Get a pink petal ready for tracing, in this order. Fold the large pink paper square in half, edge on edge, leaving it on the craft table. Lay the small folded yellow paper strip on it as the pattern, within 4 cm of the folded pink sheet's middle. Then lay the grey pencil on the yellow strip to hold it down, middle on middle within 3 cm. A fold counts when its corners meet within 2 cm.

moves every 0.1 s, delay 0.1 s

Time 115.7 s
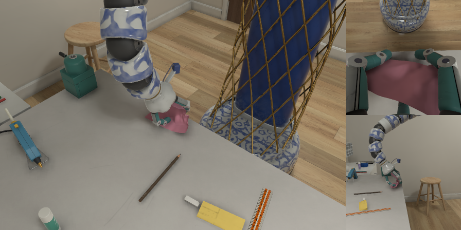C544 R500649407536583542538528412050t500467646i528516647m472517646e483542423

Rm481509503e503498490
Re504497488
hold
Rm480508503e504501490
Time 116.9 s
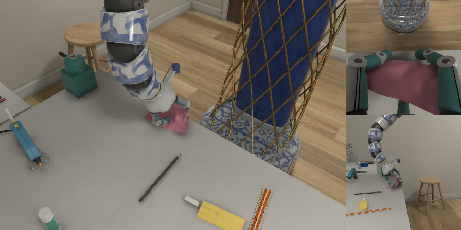C544 R500649407536583542538528412050t500467646i528516647m471516646e486535413

hold
Re507505495
hold
Re508506496
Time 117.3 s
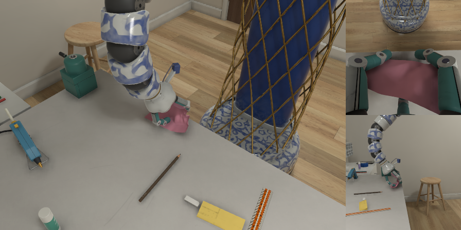C544 R500649407537583542538528412050t500467646i528516647m471516647e488534411

hold
Re509507497
Rm482509503
Re509508498
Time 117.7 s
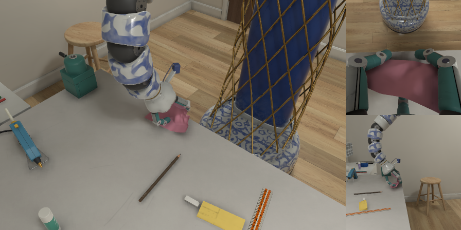C544 R500649407537583542538528412050t500467646i528516647m471516647e489534410

Rm483509503
Re510509499
Rm483509503
Re511510500
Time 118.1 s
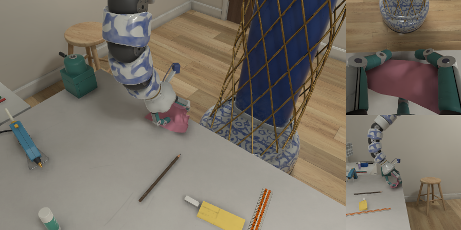C544 R500649407537583542538528412050t500467646i528516647m471516647e491534409

R502503501
Re513511502
Rm483510503
Re512512503
